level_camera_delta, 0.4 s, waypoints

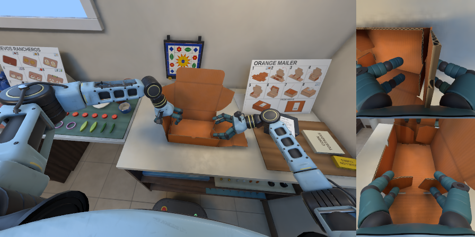R 196 517 348, -84 53 15, 12 -9 99, 78, tips 21 -50 131, 19 44 132, -19 39 130, -19 -45 132. L -29 495 363, 32 95 -4, -94 32 10, 41, tips 19 29 113, 19 -28 113, -19 -28 113, -19 29 113. Base. Head 8 52. Camera 578, 0 79 62, 100 0 0

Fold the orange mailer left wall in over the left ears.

R500507502498500504506t498500499i500505499m500509501r500495499 L505503501500499506499t500500500i500500500m500500501r500499499 B500500500 E499500
